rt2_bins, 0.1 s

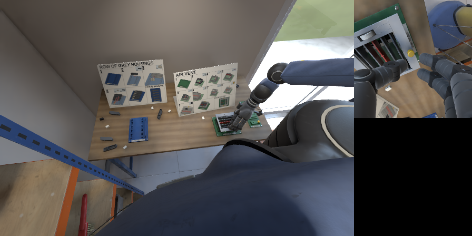R 345 -534 956, 1 31 -95, -70 68 22, 18, tips 0 -21 177, 15 20 178, -15 19 178. Camera 114 -43 1717, 47 -24 -85, -47 -88 0

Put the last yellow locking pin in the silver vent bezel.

0 126 114 129 128 127 128 222 128 128 128 128 128 128 128 128 128
